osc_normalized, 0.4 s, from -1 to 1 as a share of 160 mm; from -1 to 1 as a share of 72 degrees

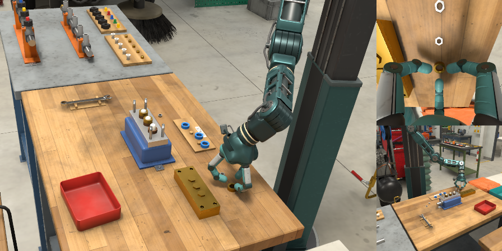R 296 427 19, 1 1 -100, -97 22 -1, 32, tips 0 -24 136, 22 12 135, -21 12 136. Base. Camera 582 1321 807, -14 -82 -55, -99 10 9

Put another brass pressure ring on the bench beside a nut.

[0.271, -0.254, 0.322, -0.001, 0.004, -0.152, 0.55, 0.000, -0.007, 0.006, 0.000, 0.000, 0.000, -0.007, 0.001, 0.003, 0.000, 0.000, 0.000]
